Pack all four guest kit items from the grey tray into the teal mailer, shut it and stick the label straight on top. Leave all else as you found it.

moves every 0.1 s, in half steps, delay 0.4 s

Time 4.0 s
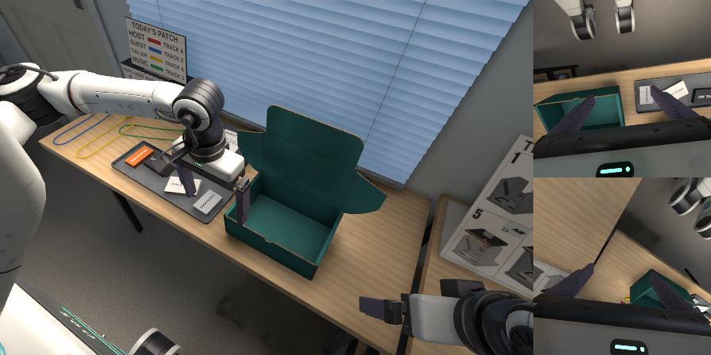C550 R562622283503594534400500508128e569600198 L477630337500600500413500550128e403571351

E524497
E552494
E576491
E581490
E562493
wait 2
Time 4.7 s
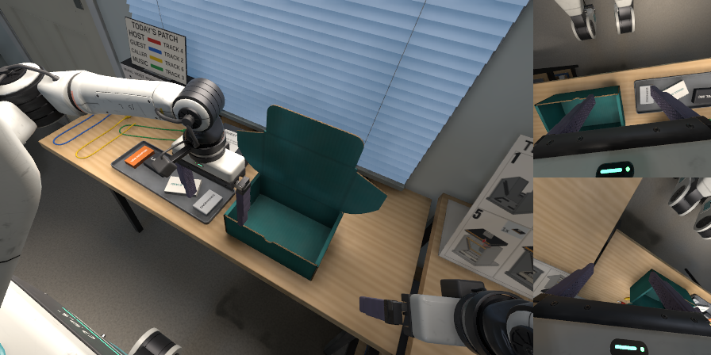C550 R562622283503594534400500508128e569600198 L477630336500600500413500550128e403571351

hold
hold
hold
hold
L497500503500498500460
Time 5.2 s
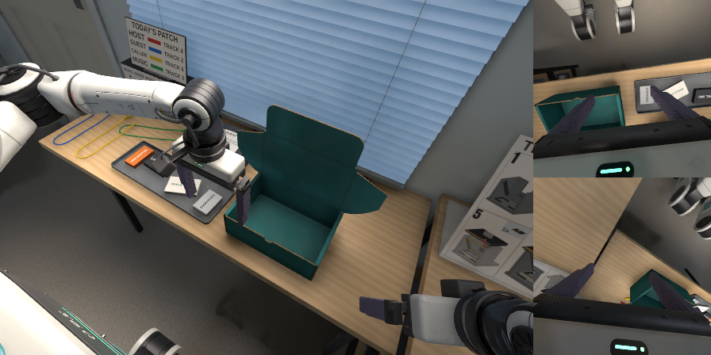C550 R562622283503594534400500508128e569600198 L477630336500600500413500550128e403571351

L485504518503488497460
L471508536507474495460
L454512555511460494460
L443514570514450493460
L435518578517446494500
L433518578518444496500
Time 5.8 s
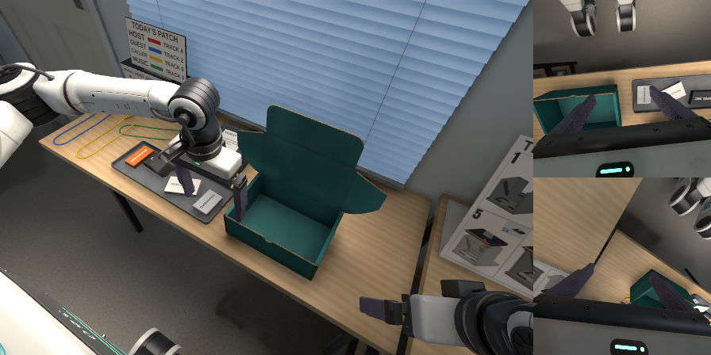C550 R562622283503594534400500508128e569600198 L476630338501600501411501546124e401571351

L431518579518444497500
L429520580519444499500
L429520580518442504500
L429520580517442506500
L427520578518442508500e489502498
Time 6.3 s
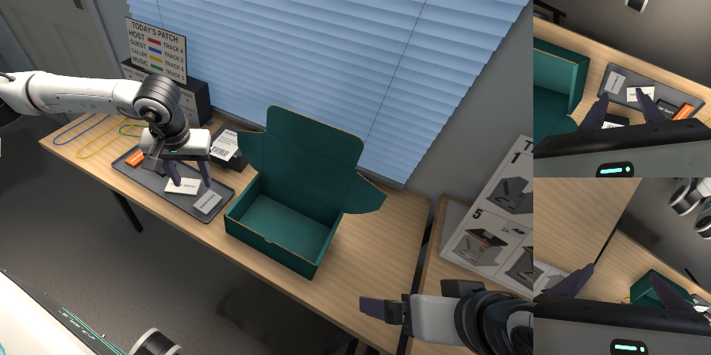C550 R562622283503594534400500508128e569600198 L458635359503598517400504496062e383573351

L425522575519442510500e496504500
L431524566518444515500e514506503
L440528552513448519500
L460530530509460518500
L478530510506476515500
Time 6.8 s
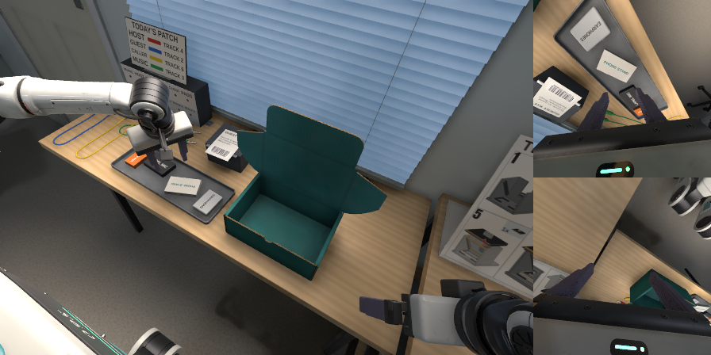C550 R562622283503594534400500508128e569599198 L438641381484594531417504444062e374575350

L492518501503490507500
L499506498501498502500
hold
hold
L497514503
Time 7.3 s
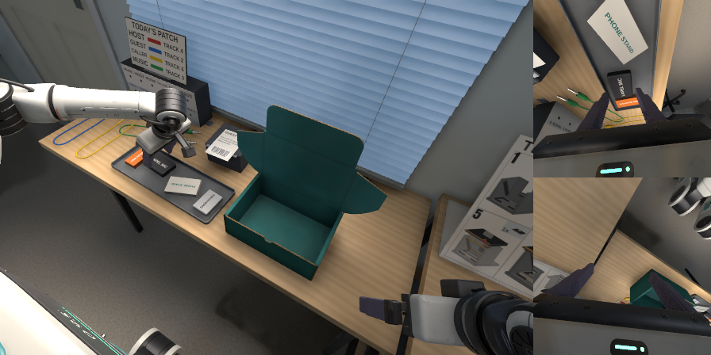C550 R562622283503594534400500508128e569600198 L426648391460587529443500418062e381578352

L491530505
L493536503
L498530501500498500497
L500518500
hold
L500500500
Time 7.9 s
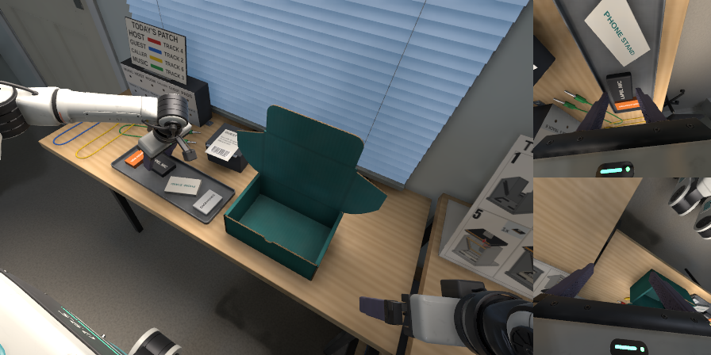C550 R562622283503594534400500508128e569600198 L425651391459587529443500418062e381580352

L500500500500502500497
L500500500500500500497
L500500500500500500497
L502500499500500500497
L500500500500500500497
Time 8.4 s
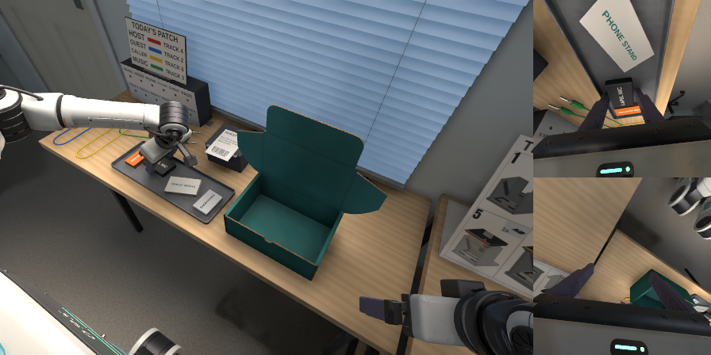C550 R562622283503594534400500508128e569600198 L425656391459587528444500417059e382582352

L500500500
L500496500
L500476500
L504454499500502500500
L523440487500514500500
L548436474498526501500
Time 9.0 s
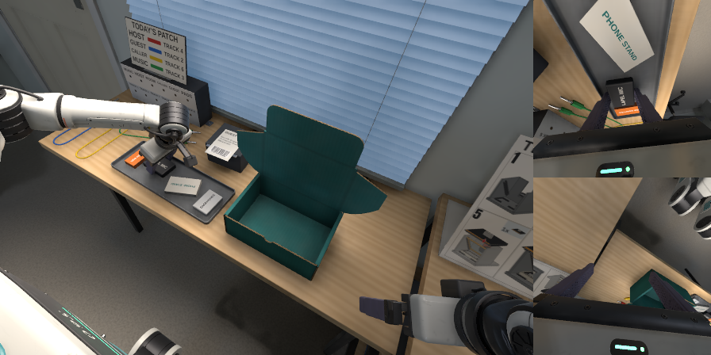C550 R562622283503594534400500508128e569600198 L425656391459587529443500418054e382582352

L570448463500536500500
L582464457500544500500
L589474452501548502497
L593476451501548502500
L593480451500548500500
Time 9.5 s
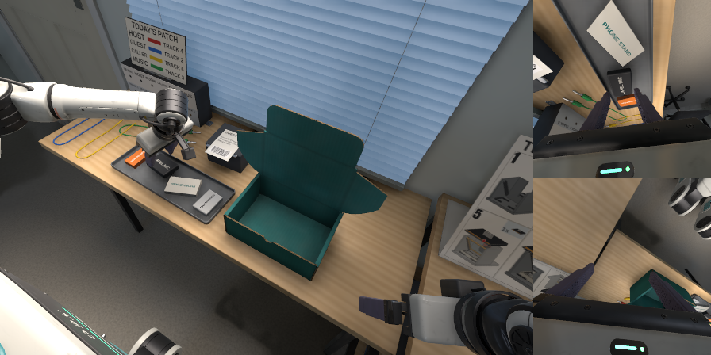C550 R562622283503594534400500508128e569600198 L430644388462587532435500424055e382577352

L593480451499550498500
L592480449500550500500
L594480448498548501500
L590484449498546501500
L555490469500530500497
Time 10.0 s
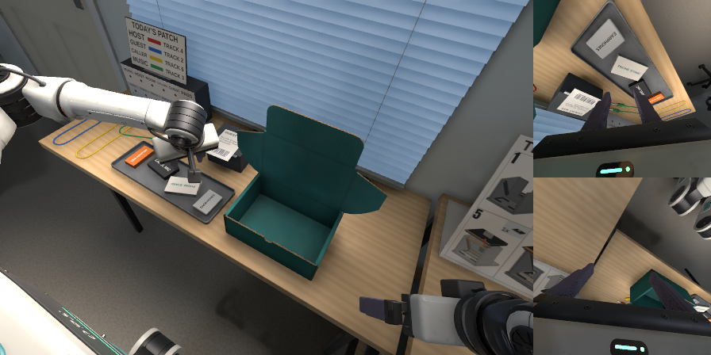C550 R562622283503594534400500508128e569600198 L455636375480586546408500460052e394572352

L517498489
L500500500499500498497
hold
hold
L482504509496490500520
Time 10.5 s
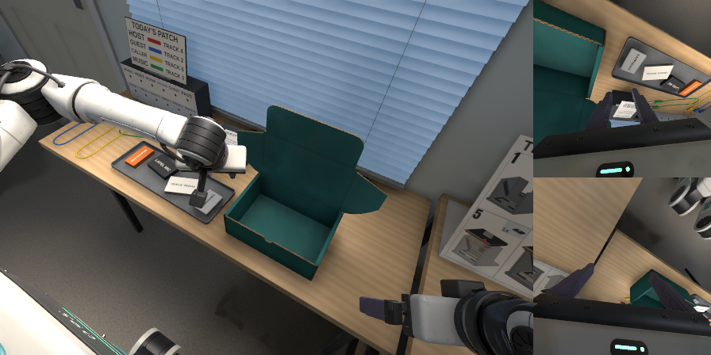C550 R562622283503594534400500508128e569600198 L477631362499586551400499500046e406569350

L461508521492480501500
L441512530489470498500
L428516537486464497500
L419518541484458497500
L417518541483456496500
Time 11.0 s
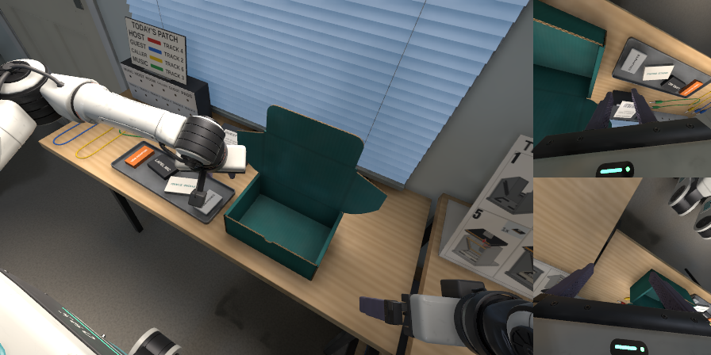C550 R562622283503594534400500508128e569600198 L476631363499587549400500498043e404569350

L418518543485456493500
L418520543485456493500
L420522543486458490500
L424522541488458490500
L431530538488462492500
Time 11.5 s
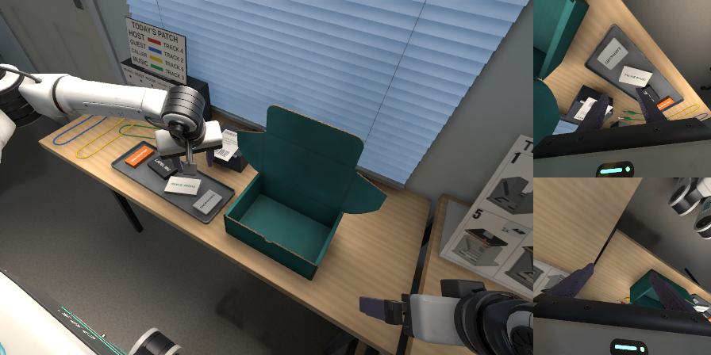C550 R562622283503594534400500508128e569600198 L458635372487592536406500467063e390573352

L442538532490468491500
L463540520495478493500
L483534511499490498500
L495522504
hold
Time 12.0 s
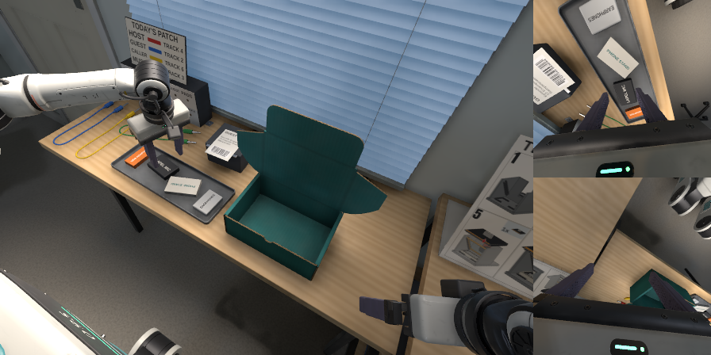C550 R562622283503594534400500508128e569600198 L436641384485597517427500432063e374578350

L500500500500500500500
hold
L502502499
L505514496
L507528495500502500500
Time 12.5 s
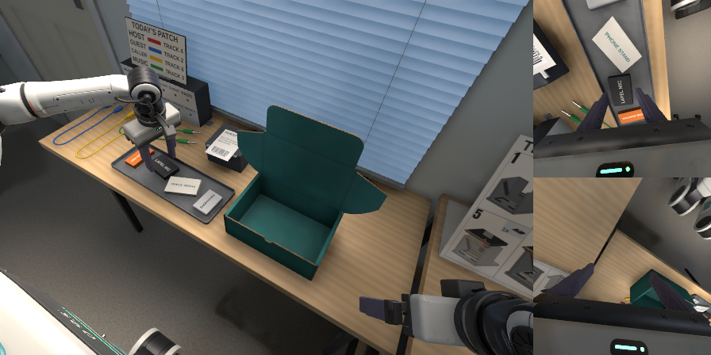C550 R562622283503594534400500508128e569600198 L429650388486598511437500423063e370581349

L505534496
L502532499500502500497
L500518500
hold
L502500499500500500497
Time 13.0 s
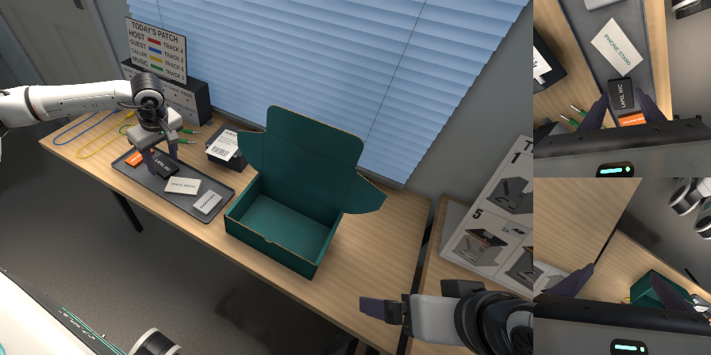C550 R562622283503594534400500508128e569600198 L430653387487598511436500423063e370583350

L500500500
L500500500500500500497
hold
L500500500500500500497
hold
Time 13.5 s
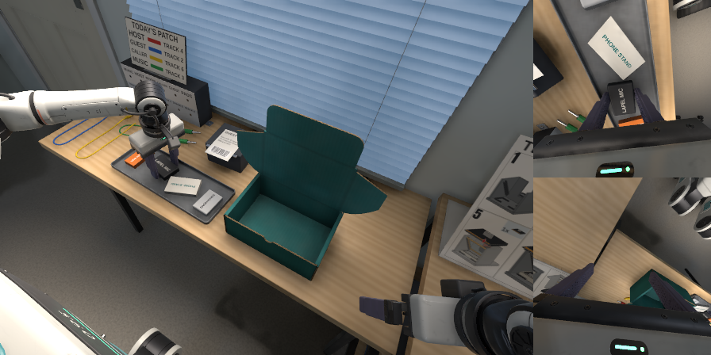C550 R562622283503594534400500508128e569600198 L430657387486598511436500423057e371584350

hold
L500496500500500500497
L500478500
L504456499
L521440488500510500500
L542436476500524500500
L561446464500534500500e530472506
L575462455500542500500e546476509
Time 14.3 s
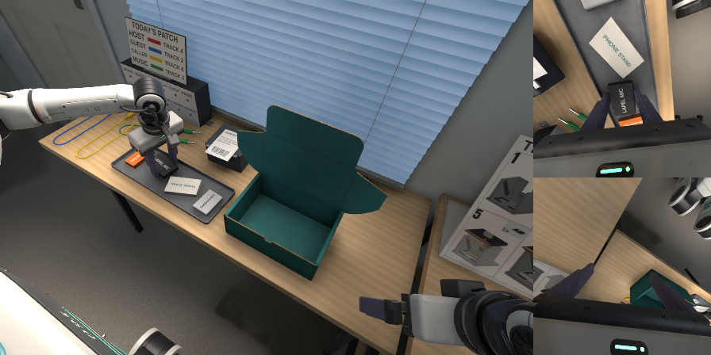C550 R562622283503594534400500508128e569600198 L430655387486598511436500423054e371584350

L582472450500546500500e552484508
L584476450500546500500e558484506
L584478450500546500500e557488504
L586478449500546500500e563490502
L586478449500546500500
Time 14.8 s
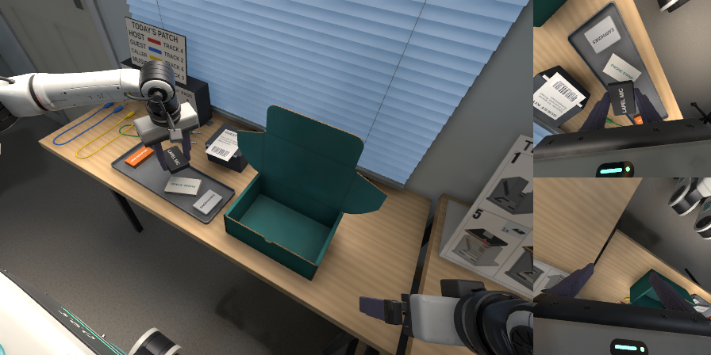C550 R562622283503594534400500508128e569600198 L445640378490598515416500445054e377577351

L586480449500546500500
L586482451500546500500
L586484451500546500500
L586490449499546498500
L585496447499546498500
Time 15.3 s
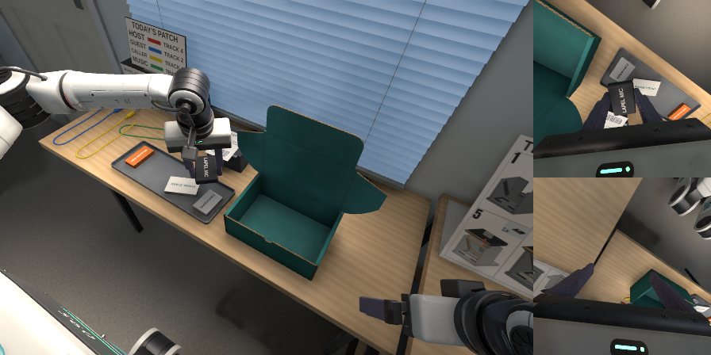C550 R562622283503594534400500508128e569599198 L467634365496598518402499482054e394574352

L581504449500544500500
L576512452500540500500
L559514463499532498500
L540512476499522498500
L522506490499510498500
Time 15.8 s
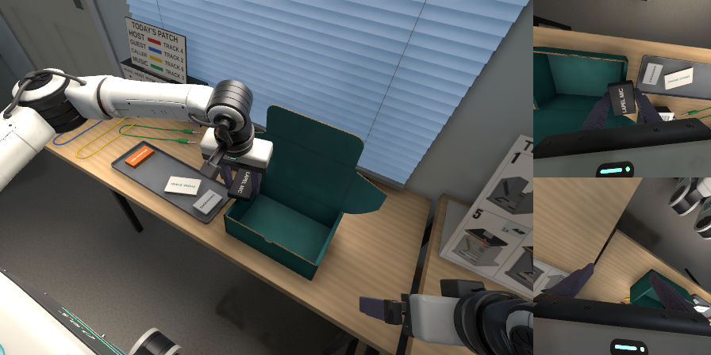C550 R562622283503594534400500508128e569599198 L493631350505598517405499531054e414572348

hold
L500500500
hold
L498504501
L498520501
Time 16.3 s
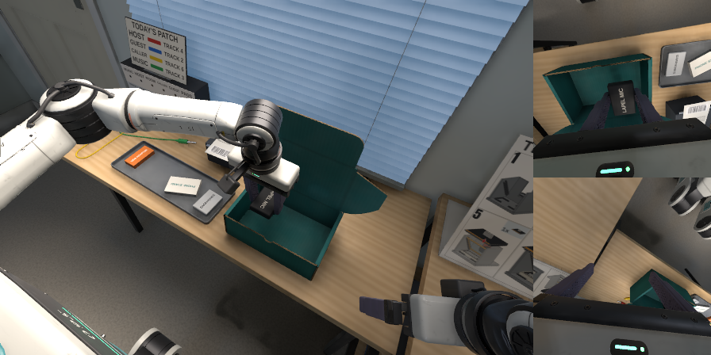C550 R562622283503594534400500508128e569600198 L505634343508598515414500551054e425573344

L500542500
L500562500
L500572500
L500566500
L500554500
L500540500
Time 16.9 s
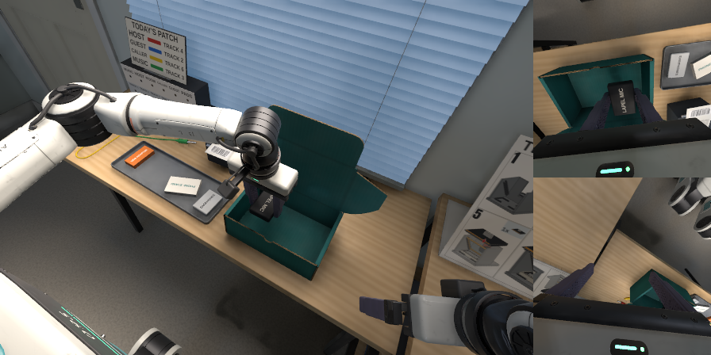C550 R562622283503594534400500508128e569599198 L505639342509598515414500550054e425576345

L500530500500500500510
L500516500
L500504500
L500500500
hold
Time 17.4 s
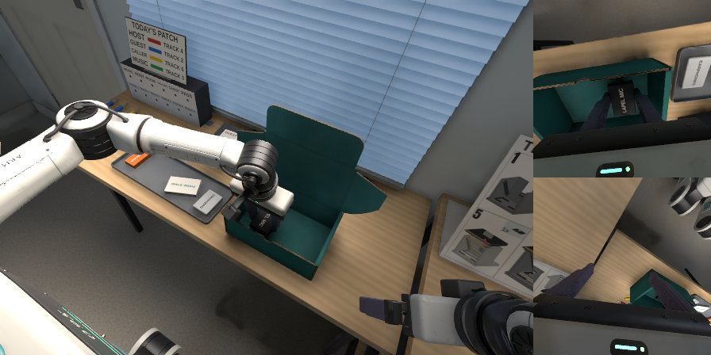C550 R562622283503594534400500508128e569599198 L505654343509598515414500550054e425584345

hold
L500496500
L500476500
L500452500
L501426497
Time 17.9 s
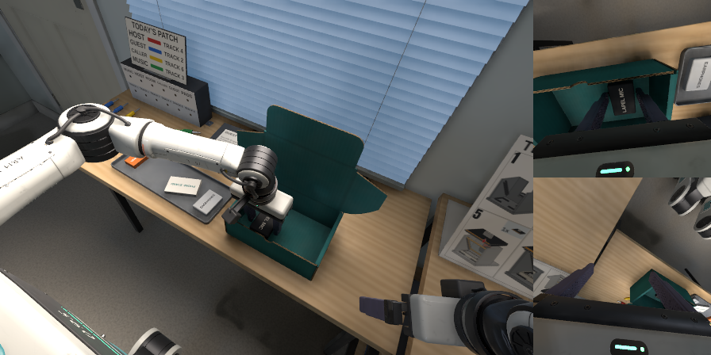C550 R562622283503594534400500508128e569599198 L505657343509598515414500550064e425585345

L498410501500500500497
L479412512
L455426527
L432456540
L416484548499502503497
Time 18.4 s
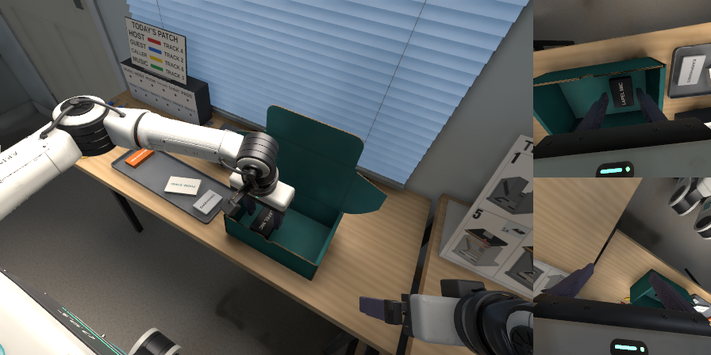C550 R562622283503594534400500508128e569599198 L505647343509598515414500550064e425580345

L409502555499502503497
L411508554501500502497
L411510552501500502497
L411512552500500500497
L411512552498500501497
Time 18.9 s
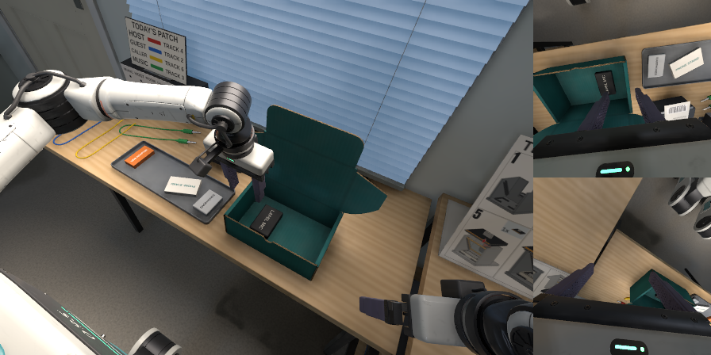C550 R562622283503594534400500508128e569599198 L491631351509598515414500551060e411573349

L411512552499500503497
L411512554
L411514554500500500500
L411514554
L411512552
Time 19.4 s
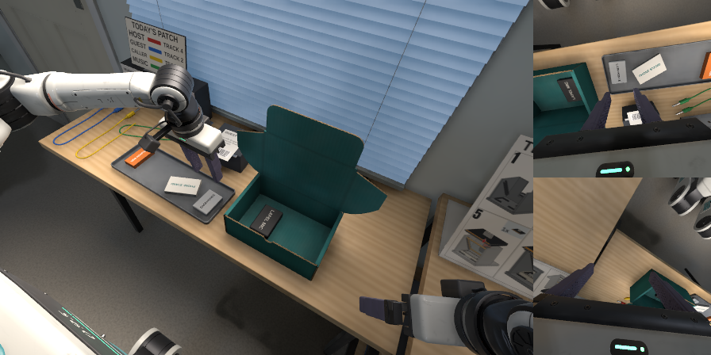C550 R562622283503594534400500508128e569599198 L466634366509598515414500551052e385576352

L411512554501502502500
L411514554e444504476
L413516552500500500500e450500476
L413518552
L418526550
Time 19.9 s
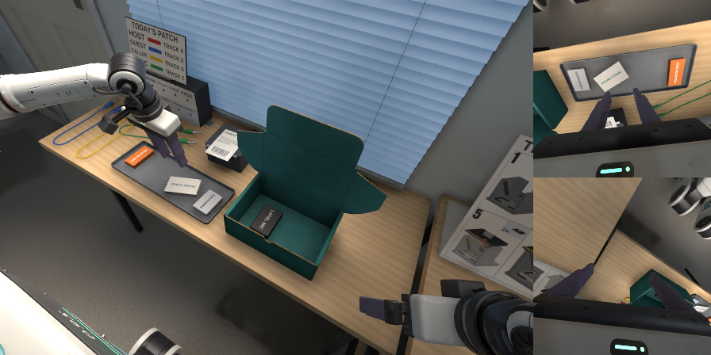C550 R562622283503594534400500508128e569599198 L441637381509599515414500552051e364579347

L427534544
L450536531
L474536516
L491522505
L496508501
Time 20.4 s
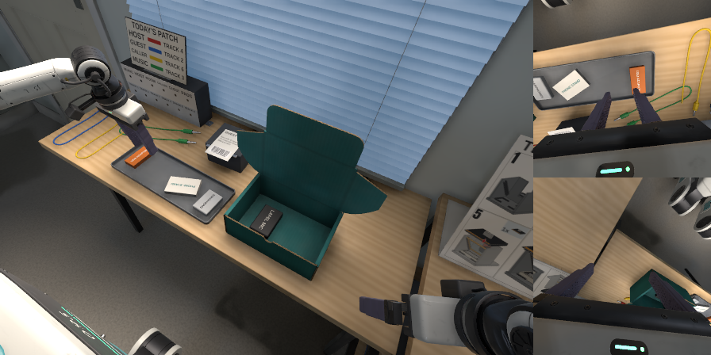C550 R562622283503594534400500508128e569599198 L419642394509599514415500552051e350581341

hold
hold
L499514503
L497528503
L498534501
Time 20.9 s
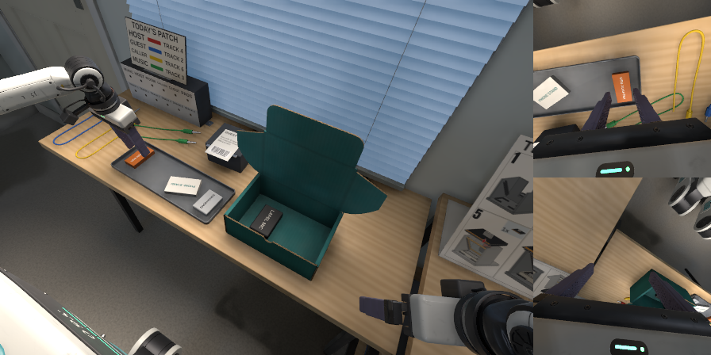C550 R562622283503594534400500508128e569599198 L409650400509599515415500552051e348583339

L500532500
L500518500
L500506500
hold
L500500500500500500497
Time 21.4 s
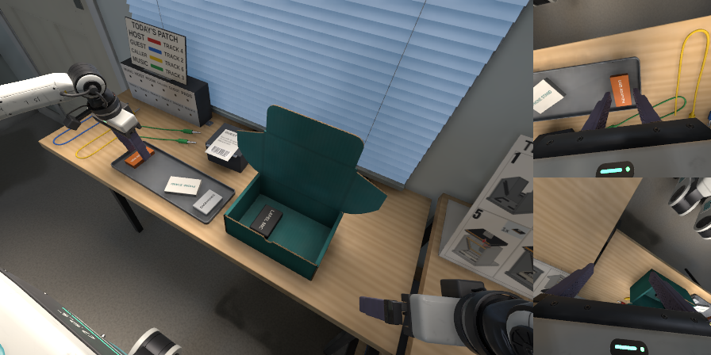C550 R562622283503594534400500508128e569599198 L409655400509599515415500552051e348584339

hold
hold
L500500500500500500497
hold
L500500500500500500497
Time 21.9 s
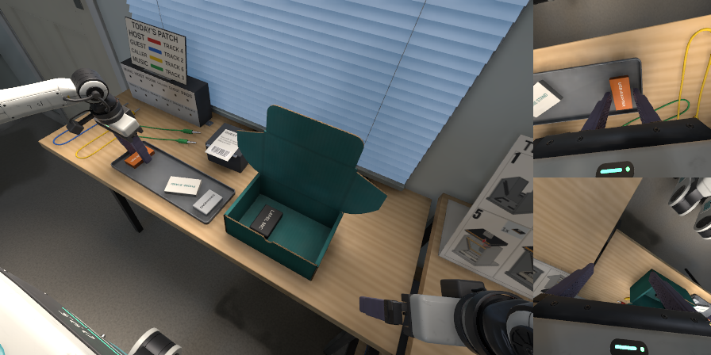C550 R562622283503594534400500508128e569599198 L409657400509599515415500552051e348585339

hold
L500500500500500500497
hold
L500500500500500500497
hold
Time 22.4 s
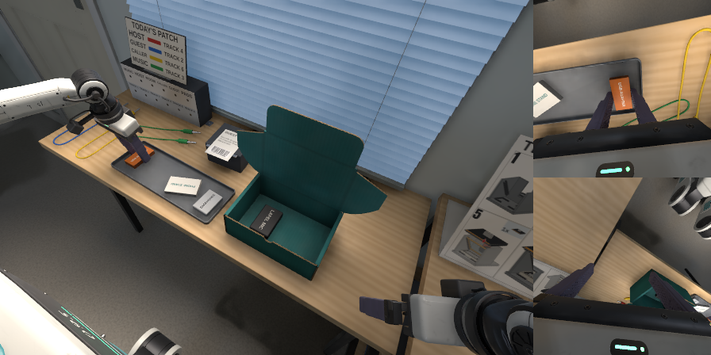C550 R562622283503594534400500508128e569599198 L409657400509599515415500552042e348585339

hold
L500496500
L500476500
L506456498
L525444486
L547440472
L568452460
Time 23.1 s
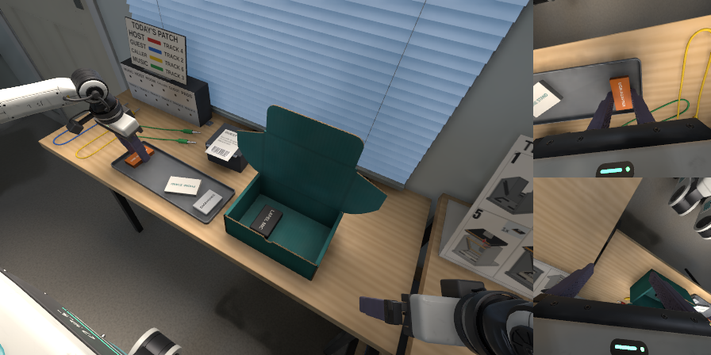C550 R562622283503594534400500508128e569599198 L409657400509599515415500552039e348585339

L581468455e537484520
L587478453e543482523
L586482451e550488524
L588484450500498500500
L588484450
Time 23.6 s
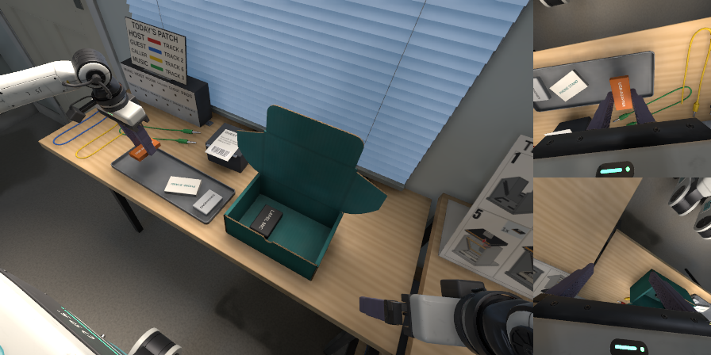C550 R562622283503594534400500508128e569599198 L421642393509598515415500552039e351582341

L588486450
L586486451
L587484453
L589484452
L588486450
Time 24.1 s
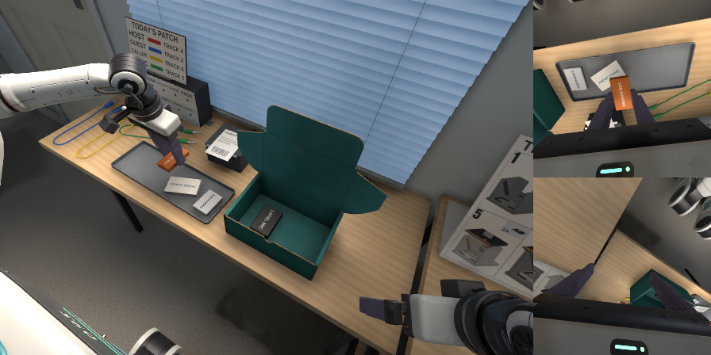C550 R562622283503594534400500508128e569600198 L445637379508598515414499551039e366578348

L588486450
L586488451
L588490450500498500500
L588492450
L588494450
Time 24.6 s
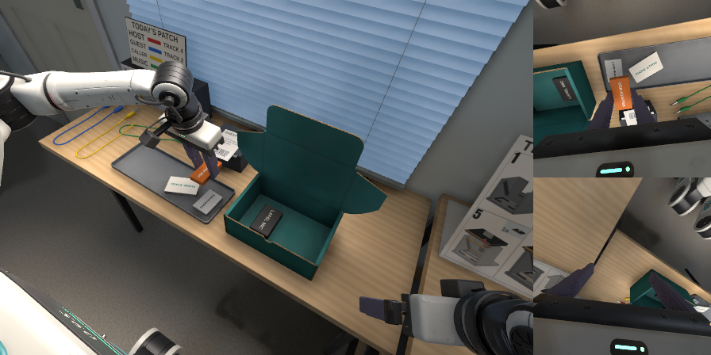C550 R562622283503594534400500508128e569600198 L467634367508599515414499551039e387576352

L585502453
L578510456
L560514467
L543512478
L521506488500500496500
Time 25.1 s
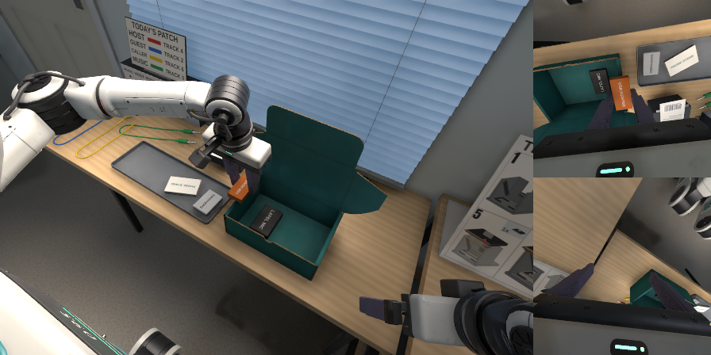C550 R562622283503594534400500508128e569600198 L494631352508599515414499550039e412573349

L507502495
hold
hold
L500516500
L500536500
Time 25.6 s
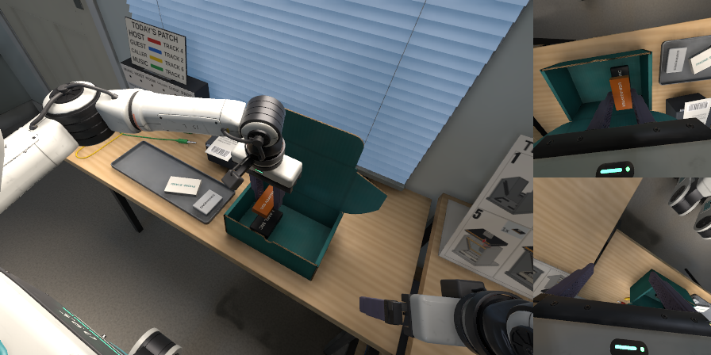C550 R562622283503594534400500508128e569600198 L506634345508598515414500551039e426574344

L500554500
L500560500
L500554500
L500542500
L500532500
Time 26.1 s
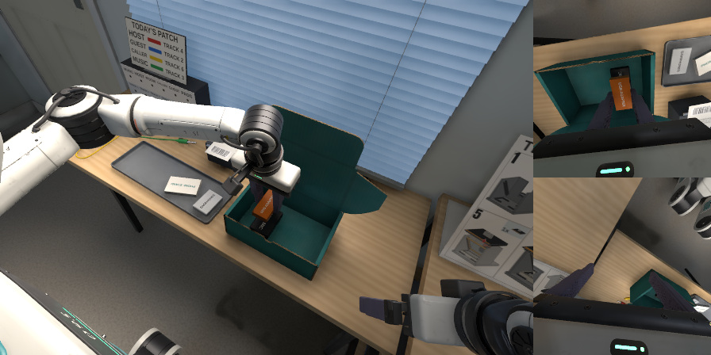C550 R562622283503594534400500508128e569600198 L506639345509598515414501550039e426576344

L498524501500500500510
L501514502
hold
hold
L499496498
